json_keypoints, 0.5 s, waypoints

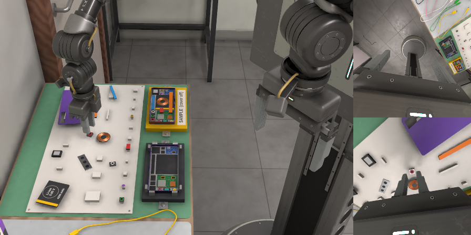R 417 -523 40, 0 0 -100, -84 -55 0, 24. L 368 120 445, 0 0 -100, 0 -100 0, 110. Base. Camera 840 398 957, -48 -57 -67, -77 63 1
{"right": {"points": [417.2, -522.7, 160.1, 434.9, -510.8, 40.0, 398.5, -534.6, 40.2]}, "left": {"points": [368.2, 120.3, 565.4, 368.2, 55.4, 445.3, 368.1, 185.4, 445.4]}, "base": [0.0, 0.0, 0.000]}

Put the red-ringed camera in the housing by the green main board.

{"right": {"points": [415.9, -522.4, 134.8, 434.9, -510.9, 14.9, 397.4, -533.0, 14.7]}, "left": {"points": [368.1, 120.4, 565.4, 368.2, 55.5, 445.4, 368.0, 185.5, 445.5]}, "base": [0.1, 0.0, 0.000]}
